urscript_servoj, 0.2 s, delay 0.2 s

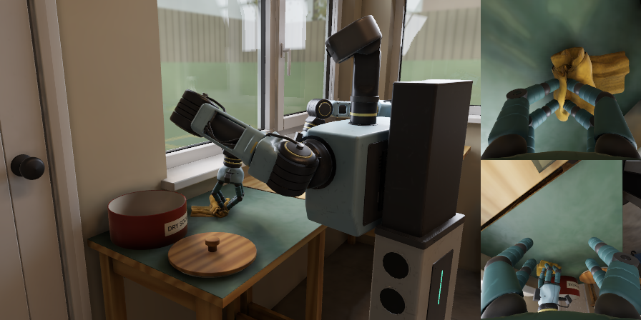R joints 112 68 -98 134 108 -72 -98, 365 -136 121, 10 36 -93, -96 29 1, 80, tips 18 -48 131, 19 48 131, -19 48 131, -19 -48 131. L joints 115 19 -122 97 105 -69 -70, 481 75 26, 11 10 -99, 75 65 15, 4, tips 19 12 128, 19 -9 127, -19 -9 128, -19 10 128. Torso joints 548. Base. Camera -448 830 466, 73 -64 -24, -66 -75 -1
servoj([1.9564, 1.1825, -1.7065, 2.3335, 1.8850, -1.2555, -1.7093]) # right
rq_move(72) # right
set_thumb([0.018, -0.048, 0.131]) # right
set_index([0.019, 0.048, 0.131]) # right
set_middle([-0.019, 0.048, 0.131]) # right
set_ring([-0.019, -0.048, 0.131]) # right
servoj([2.0116, 0.3298, -2.1215, 1.6872, 1.8251, -1.2103, -1.2150]) # left
rq_move(246) # left
set_thumb([0.019, 0.012, 0.128]) # left
set_index([0.019, -0.009, 0.127]) # left
set_middle([-0.019, -0.009, 0.128]) # left
set_ring([-0.019, 0.010, 0.128]) # left
set_torso([0.548])
set_base([0.000, 0.000, 0.0000])

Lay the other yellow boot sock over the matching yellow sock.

servoj([1.9566, 1.1824, -1.7062, 2.3326, 1.8861, -1.2563, -1.7102]) # right
rq_move(70) # right
set_thumb([0.018, -0.049, 0.131]) # right
set_index([0.019, 0.049, 0.131]) # right
set_middle([-0.019, 0.049, 0.131]) # right
servoj([1.9497, 0.3947, -2.0720, 1.6080, 1.9264, -1.2292, -1.3634]) # left
rq_move(255) # left
set_thumb([0.019, -0.008, 0.119]) # left
set_index([0.019, 0.018, 0.111]) # left
set_middle([-0.019, 0.019, 0.110]) # left
set_ring([-0.019, -0.020, 0.110]) # left
set_base([0.000, 0.000, 0.0002])
